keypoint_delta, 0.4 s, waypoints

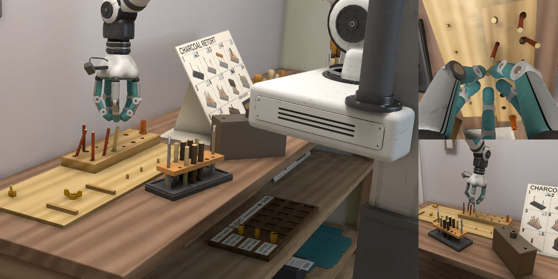R -200 449 1647, 2 99 -12, -1 12 99, 22, tips 0 -19 147, 19 -6 147, 11 15 147, -11 15 147, -19 -6 146. Base. Camera 580, 2 29 96, 100 -6 0

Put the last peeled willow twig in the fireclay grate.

R496528506499501506499500497t500501500i499500500m499500500r500499500l501500500 B500500500
